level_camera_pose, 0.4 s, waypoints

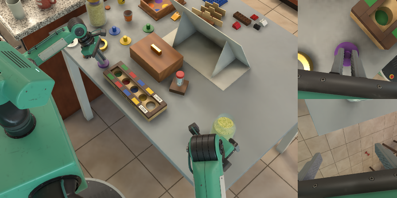R 209 987 419, 38 91 19, 69 -41 59, 110. L -242 1213 1034, 40 91 -9, -21 0 -98, 15. Base. Camera 2085, -2 83 56, 100 2 0
R552747355538591519569459559110 L440803509540591491479500402015 B500500500

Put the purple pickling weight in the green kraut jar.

L440797508540591491478500402000
